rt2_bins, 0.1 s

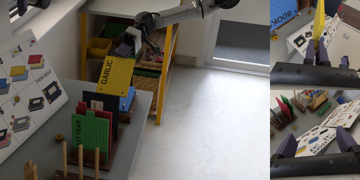R 434 -201 417, 71 42 -57, 68 -61 40, 94. L 202 106 198, 84 -34 -43, 46 0 89, 8. Base. Camera 1425 349 794, -85 -13 -51, -19 98 7

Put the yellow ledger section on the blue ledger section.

0 128 128 128 128 128 128 0 121 129 119 127 114 128 255 128 128 128
